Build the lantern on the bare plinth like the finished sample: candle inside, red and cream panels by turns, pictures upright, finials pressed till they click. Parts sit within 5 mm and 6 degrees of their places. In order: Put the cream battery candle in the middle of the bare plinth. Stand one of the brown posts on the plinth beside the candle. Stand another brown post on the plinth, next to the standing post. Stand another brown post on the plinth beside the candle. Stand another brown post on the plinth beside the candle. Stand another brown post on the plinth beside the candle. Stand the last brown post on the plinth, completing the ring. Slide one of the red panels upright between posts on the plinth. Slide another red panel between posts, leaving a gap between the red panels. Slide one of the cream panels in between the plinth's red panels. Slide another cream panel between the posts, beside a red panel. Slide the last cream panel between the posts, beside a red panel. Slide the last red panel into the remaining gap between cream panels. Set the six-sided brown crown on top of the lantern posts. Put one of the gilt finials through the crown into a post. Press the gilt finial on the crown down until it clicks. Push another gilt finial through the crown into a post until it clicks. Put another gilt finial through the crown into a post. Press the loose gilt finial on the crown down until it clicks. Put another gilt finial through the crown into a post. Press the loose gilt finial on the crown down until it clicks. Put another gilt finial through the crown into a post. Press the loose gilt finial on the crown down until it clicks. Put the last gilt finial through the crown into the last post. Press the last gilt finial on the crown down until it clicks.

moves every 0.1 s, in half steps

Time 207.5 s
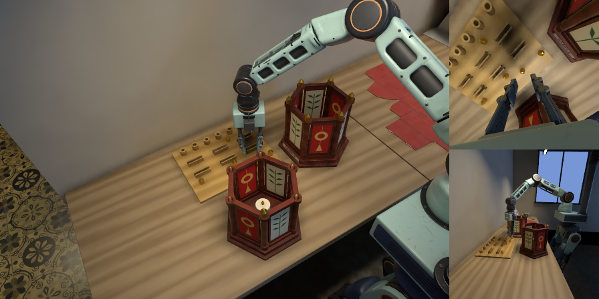C549 R503723442501600499600499496036e570598419

R498548514
R498526504
hold
hold
hold
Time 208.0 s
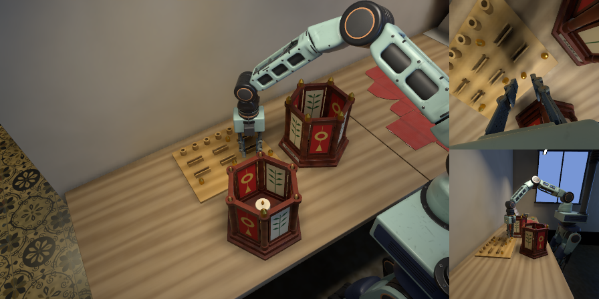C549 R502727443500600500600500496036e568603420

R500512500
R498528498
R498540498e494528508
R498544500
R500538500
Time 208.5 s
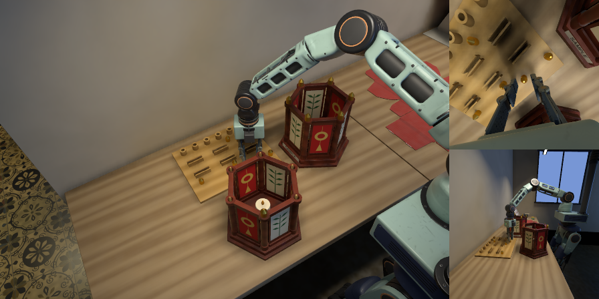C549 R502736443500600500600500496036e566609422

R500526500
R500512500
R500504500
hold
R500500500500500500464
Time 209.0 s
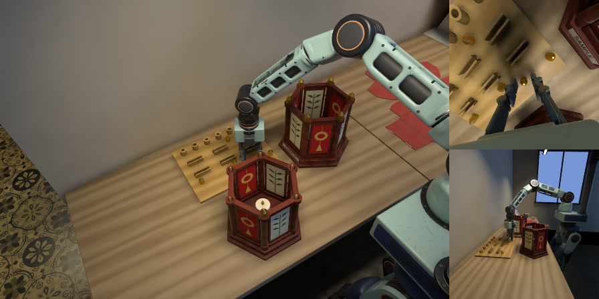C549 R502739443500600500600500496036e565611422

hold
hold
hold
hold
hold
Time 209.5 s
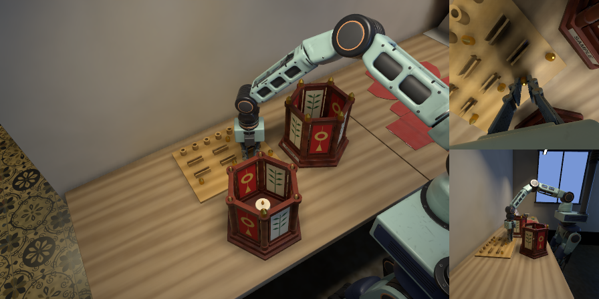C549 R502739443500600500600500496017e565611422

hold
hold
R500482500
R502462498
R506438486
